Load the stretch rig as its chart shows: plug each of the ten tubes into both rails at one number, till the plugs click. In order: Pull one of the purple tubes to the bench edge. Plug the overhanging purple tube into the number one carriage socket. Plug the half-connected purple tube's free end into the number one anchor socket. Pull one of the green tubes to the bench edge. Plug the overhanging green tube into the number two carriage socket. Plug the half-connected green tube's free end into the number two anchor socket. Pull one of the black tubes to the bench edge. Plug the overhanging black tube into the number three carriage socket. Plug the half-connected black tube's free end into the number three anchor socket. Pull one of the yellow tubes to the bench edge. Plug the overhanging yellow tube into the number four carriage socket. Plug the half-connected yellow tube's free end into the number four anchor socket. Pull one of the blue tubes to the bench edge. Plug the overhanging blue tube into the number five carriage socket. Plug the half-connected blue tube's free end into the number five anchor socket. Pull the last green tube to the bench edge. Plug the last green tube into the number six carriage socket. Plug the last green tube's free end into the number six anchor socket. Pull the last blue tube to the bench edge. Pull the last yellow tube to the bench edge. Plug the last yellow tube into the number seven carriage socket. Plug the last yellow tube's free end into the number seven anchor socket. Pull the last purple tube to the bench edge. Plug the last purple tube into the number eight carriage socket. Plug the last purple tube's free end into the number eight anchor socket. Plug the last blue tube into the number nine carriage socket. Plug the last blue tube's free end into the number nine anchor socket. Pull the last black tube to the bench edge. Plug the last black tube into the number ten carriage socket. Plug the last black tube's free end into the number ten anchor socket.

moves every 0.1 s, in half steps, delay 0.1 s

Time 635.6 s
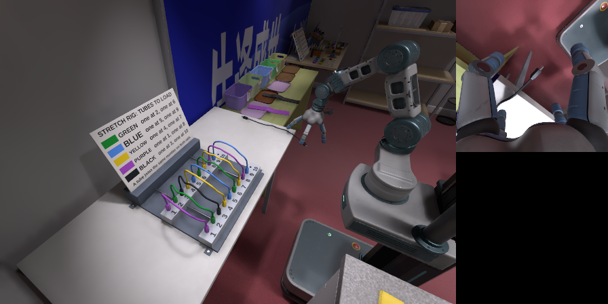C541 R613672486491599505450499413149t500415659i598500656m500582660r402500656e651557442

hold
hold
R498500502498506496500t500511499i487500500m500489499r512500500
R496498502498512494500t500512500m500489500r512500500
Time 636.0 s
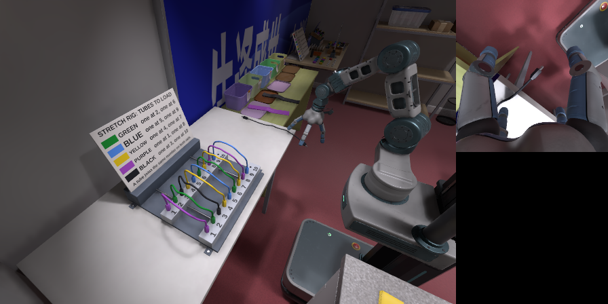C541 R613672486492600504449499414160t500409658i591500658m500590658r409500658e651557442

R494500502496514494500t500511499i489500499m500489499r511500499
R496500502496514496500t500511499i490500499m500490499r510500499
R496500502496516494500t500512500i488500500m500489500r511500500
R496500502496516494500t500513500i488500500m500488500r512500500
